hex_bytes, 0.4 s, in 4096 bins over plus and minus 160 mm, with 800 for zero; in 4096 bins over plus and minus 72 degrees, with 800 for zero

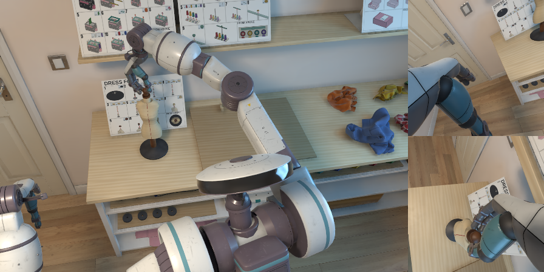R -253 947 1171, 38 89 -25, -73 46 50, 35, tips 21 30 153, 34 85 154, 9 86 154. L -581 1044 634, 0 100 0, 38 0 -92, 119, tips 22 14 152, 30 -130 154, 6 -130 154. Base. Camera 2150, 1 73 68, 100 -1 0

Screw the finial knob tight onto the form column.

8187F880780468D51EB50800800800800800800800800800800800800800800800000800800800800800800800800800800800800
